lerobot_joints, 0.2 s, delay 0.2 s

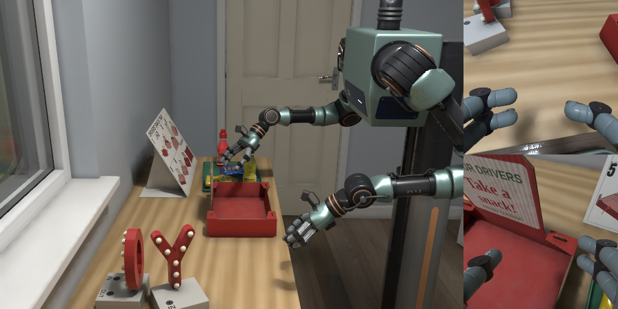R joints -16 37 111 56 -47 68, 489 -287 903, 62 40 -67, 48 -87 -7, 81, tips 0 -51 146, 12 47 147, -12 47 147. L joints -49 5 132 11 -34 77, 332 221 878, 75 -12 -65, -19 -98 -4, 44, tips 0 31 129, 12 -30 130, -12 -30 131. Torso joints 783. Base. Camera 478 1304 1485, 0 -95 -32, -100 -1 1
{"right_j1.pos": -15.6, "right_j2.pos": 37.0, "right_j3.pos": 111.0, "right_j4.pos": 55.8, "right_j5.pos": -47.3, "right_j6.pos": 67.6, "right_grip.pos": 64, "right_thumb_x.pos": 0.0, "right_thumb_y.pos": -50.8, "right_thumb_z.pos": 145.7, "right_index_x.pos": 11.5, "right_index_y.pos": 47.5, "right_index_z.pos": 146.6, "right_middle_x.pos": -11.5, "right_middle_y.pos": 47.4, "right_middle_z.pos": 146.6, "left_j1.pos": -49.1, "left_j2.pos": 5.5, "left_j3.pos": 132.0, "left_j4.pos": 11.3, "left_j5.pos": -33.9, "left_j6.pos": 77.2, "left_grip.pos": 35, "left_thumb_x.pos": 0.0, "left_thumb_y.pos": 31.3, "left_thumb_z.pos": 129.4, "left_index_x.pos": 11.5, "left_index_y.pos": -30.0, "left_index_z.pos": 130.4, "left_middle_x.pos": -11.5, "left_middle_y.pos": -29.9, "left_middle_z.pos": 130.7, "t1.pos": 782.5, "forward.pos": 0.0, "left.pos": 0.0, "turn_left.pos": 0.0}

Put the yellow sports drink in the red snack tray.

{"right_j1.pos": -10.6, "right_j2.pos": 47.7, "right_j3.pos": 101.7, "right_j4.pos": 86.8, "right_j5.pos": -54.2, "right_j6.pos": 41.1, "right_grip.pos": 49, "right_thumb_x.pos": 0.0, "right_thumb_y.pos": -36.5, "right_thumb_z.pos": 145.5, "right_index_x.pos": 11.5, "right_index_y.pos": 35.5, "right_index_z.pos": 146.6, "right_middle_x.pos": -11.5, "right_middle_y.pos": 35.5, "right_middle_z.pos": 146.6, "left_j1.pos": -49.1, "left_j2.pos": 5.5, "left_j3.pos": 132.0, "left_j4.pos": 11.3, "left_j5.pos": -34.0, "left_j6.pos": 77.2, "left_grip.pos": 35, "left_thumb_x.pos": 0.0, "left_thumb_y.pos": 31.2, "left_thumb_z.pos": 129.7, "left_index_x.pos": 11.5, "left_index_y.pos": -29.3, "left_index_z.pos": 131.1, "left_middle_x.pos": -11.5, "left_middle_y.pos": -29.8, "left_middle_z.pos": 130.9, "t1.pos": 782.5, "forward.pos": 0.0, "left.pos": 0.0, "turn_left.pos": 0.0}
